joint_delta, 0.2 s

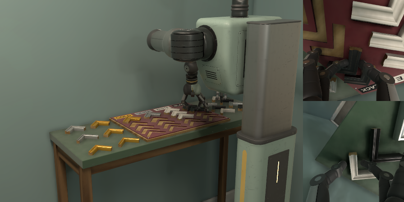R joints 89 38 -125 41 -62 29 -36, 633 -493 22, 1 7 -100, -71 71 4, 31, tips 0 -25 145, 23 103 129, 0 23 147, -23 102 129. L joints 88 -13 -109 67 -64 1 40, 514 -169 34, 9 -12 -99, 67 74 -3, 20, tips 0 19 144, 23 -78 145, 0 -18 146, -23 -78 145. Torso joints 734. Base. Camera -981 1088 636, 80 -53 -28, -56 -83 -1

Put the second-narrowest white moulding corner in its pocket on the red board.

R501505504508502493502498t500502500i500500500m500498500r500500500 L498500499498501501498485t500485494i500500500m500523490r500500500 B500500500
